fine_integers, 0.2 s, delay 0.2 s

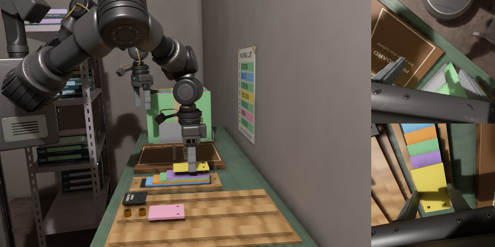R 458 -448 65, 0 0 -100, 40 92 0, 57. L 455 -48 192, 0 0 -100, 0 100 0, 110. Base. Camera 87 -1175 349, 43 88 -20, 89 -45 -4
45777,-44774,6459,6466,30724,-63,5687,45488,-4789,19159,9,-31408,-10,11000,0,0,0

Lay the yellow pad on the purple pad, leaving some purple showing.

45795,-44795,5038,6566,30710,-52,6787,45484,-4800,19159,9,-31409,-8,11000,3,1,-1
